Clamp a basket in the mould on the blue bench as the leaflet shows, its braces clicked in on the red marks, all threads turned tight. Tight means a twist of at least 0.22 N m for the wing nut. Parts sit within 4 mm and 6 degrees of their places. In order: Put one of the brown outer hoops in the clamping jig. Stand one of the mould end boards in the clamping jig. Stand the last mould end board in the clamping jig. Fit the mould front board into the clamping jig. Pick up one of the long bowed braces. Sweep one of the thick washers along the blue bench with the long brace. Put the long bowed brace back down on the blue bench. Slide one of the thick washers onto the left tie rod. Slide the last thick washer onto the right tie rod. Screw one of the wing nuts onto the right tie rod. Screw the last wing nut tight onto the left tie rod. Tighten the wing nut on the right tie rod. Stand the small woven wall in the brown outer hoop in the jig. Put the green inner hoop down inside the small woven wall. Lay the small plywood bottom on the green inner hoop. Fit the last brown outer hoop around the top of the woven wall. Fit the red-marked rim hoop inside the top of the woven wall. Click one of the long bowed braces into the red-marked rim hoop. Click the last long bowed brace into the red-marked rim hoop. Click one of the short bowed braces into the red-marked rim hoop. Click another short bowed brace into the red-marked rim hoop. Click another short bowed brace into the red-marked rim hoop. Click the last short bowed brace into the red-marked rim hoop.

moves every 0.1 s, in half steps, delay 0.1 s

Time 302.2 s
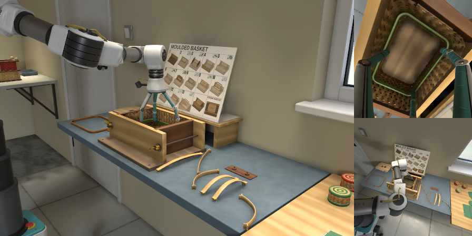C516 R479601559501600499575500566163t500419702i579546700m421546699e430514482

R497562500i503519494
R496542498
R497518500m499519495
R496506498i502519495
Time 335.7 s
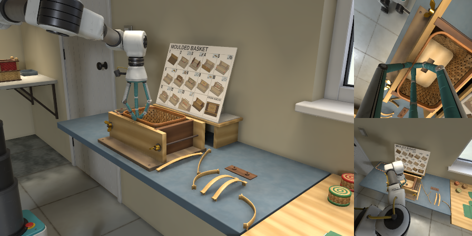C516 R460585542498600499574502567001t500491699i503504698m496505698e424491461

Rt500510496i489491494m511493495
Rt500501500i500500501m500500501
Rt500499500i501500500m499500500
Rt500499500i501501500m499501500
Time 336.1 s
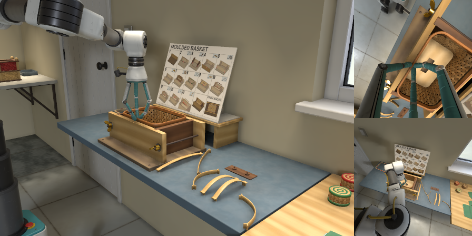C516 R460585542498600499574502567004t500490699i504506699m495506699e424491461

Rt500498500i501500499m499500499
R499498501t500498499i502501499m498501499
Rt500497500i503501500m497501500
Rt500498500m498501500
Ri505501501m497501501
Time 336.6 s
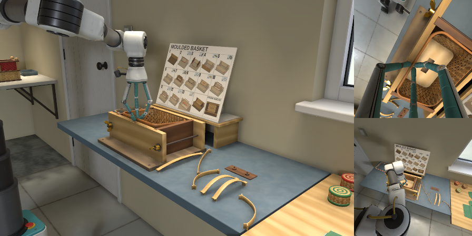C516 R460586542498600499574502567009t500487698i507507698m492507698e424491461

Ri505501501m497500501
R497494500t500499501m496500501
R497492500
R497484500i501500500
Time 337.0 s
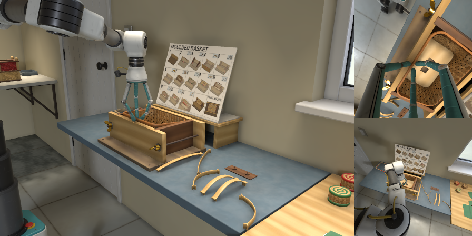C516 R460586542498600499574502567014t500486699i511508699m489507699e424491461

R497474500
R497470500i501500500
hold
hold
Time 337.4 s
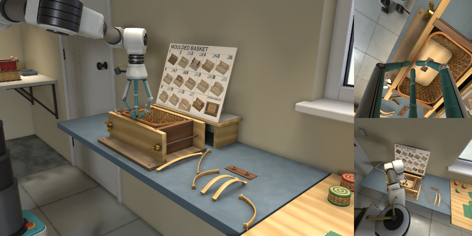C516 R460583542498600499574502567017t500485700i513508699m487507699e424490461

hold
hold
R489498494500502497500
R481498488502502496500
R481504488502502496500
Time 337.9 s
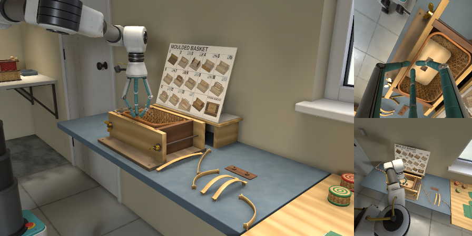C516 R460582542498600499574502567017t500485700i513508699m487507699e423489461

R488508492
R497508497
R503504500
R500502503m499501501
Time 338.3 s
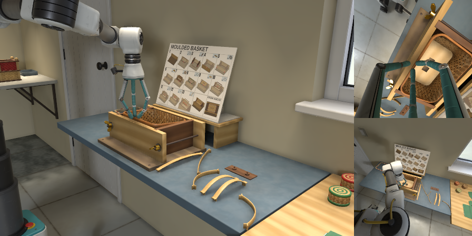C516 R459583540500600500575500566017t500485700i513507699m487507699e422487459

R498502504
R494502505m499502501
R491502502i500502501
R490502501
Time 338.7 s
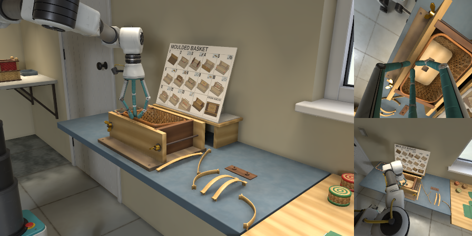C516 R459583541500600500575500566016t500485700i513507699m487506699e422488459

R489502497i501501501m499503501
R490504495
R492504491i502500501
R495504491
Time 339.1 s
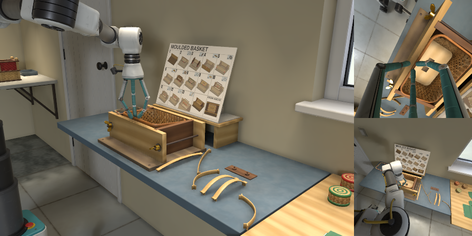C516 R458582541500600500575499566018t500485700i512509699m486509699e422487459

R498504491i502498501m500500501
R500504494i502497501m499499501
R503504497i502496501m499498501
R503504500
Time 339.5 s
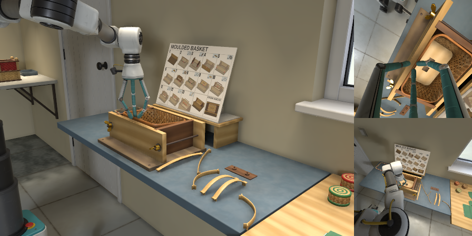C516 R458582540500600501575499566019t500485700i514510700m488509700e422486458

R501506501i500497500m498499501
R497506503
R493504501m497501501
R492498500i499499500
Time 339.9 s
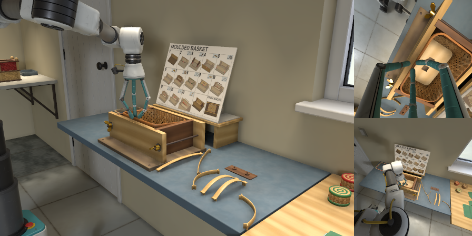C516 R459582540500600501575499566017t500485700i515507700m488506700e422487459

R492492500m497502501
R493490498
Ri499501500
Rm501500499
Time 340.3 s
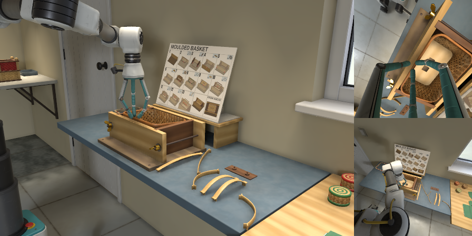C516 R458582540500600500575500566018t500485700i514506700m486508700e422487458

hold
Ri500501500
Rm501500500
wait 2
R497502500
R497508500
R500510500
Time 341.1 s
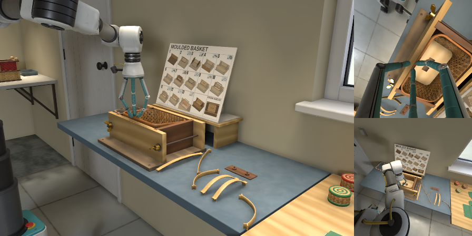C516 R458581540500600500575500566018t500485700i513508700m487508700e422487458

R504508502
R505504503
R503504506
R495504507m499502501
